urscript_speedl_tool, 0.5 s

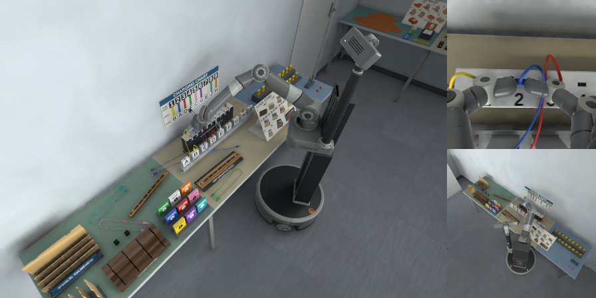R -216 1283 1284, -40 83 39, 68 -2 73, 8, tips 0 -18 159, 30 106 171, 0 13 161, -30 106 171. Base. Camera 1442, 0 76 65, 100 0 0

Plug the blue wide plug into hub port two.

speedl(in_tool([-0.013, -0.002, 0.019, -0.04, 0.00, -0.03]), a=5)
rq_move(255)
set_thumb([0.000, 0.000, 0.000])
set_index([0.000, -0.017, 0.008])
set_middle([0.000, -0.002, -0.002])
set_ring([0.000, -0.010, 0.006])
set_base([0.000, 0.000, 0.000])
